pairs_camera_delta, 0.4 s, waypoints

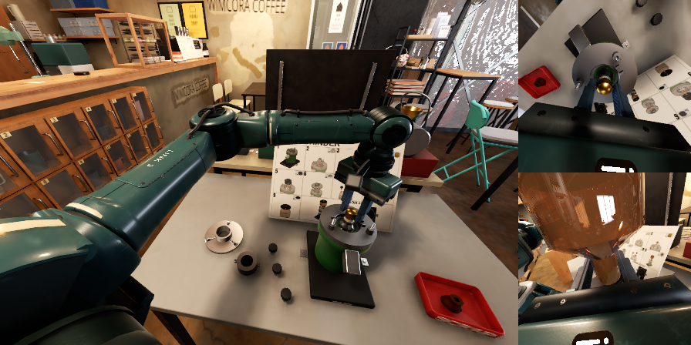R 479 85 255, -78 -36 51, 63 -45 64, 42. L 222 92 441, 1 82 57, -54 -48 70, 31. Base. Head 29 35. Camera 528, 0 -82 -57

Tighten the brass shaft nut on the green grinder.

R: position x=+0 y=+0 z=+0 rotation rx=+0.1 ry=+0.0 rz=+0.0 grip=-10 | L: position x=+0 y=+0 z=+0 rotation rx=-0.1 ry=-41.9 rz=-28.7 grip=+3 | base forward=+0 left=+0 turn_left=+0.0 | head pan=-0.1 tilt=-0.1
